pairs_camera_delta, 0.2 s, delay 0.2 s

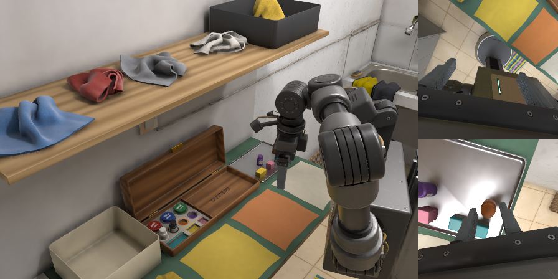R 327 24 1908, -25 80 55, 23 -50 83, 40. L 200 83 1035, 0 86 52, 32 -49 81, 110. Base. Camera 1060, 0 -86 -52

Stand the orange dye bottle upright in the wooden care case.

R: position x=+0 y=+1 z=+1 rotation rx=+0.0 ry=+0.0 rz=+0.0 grip=-22 | L: position x=+0 y=+0 z=+0 | base forward=+0 left=+0 turn_left=+0.0
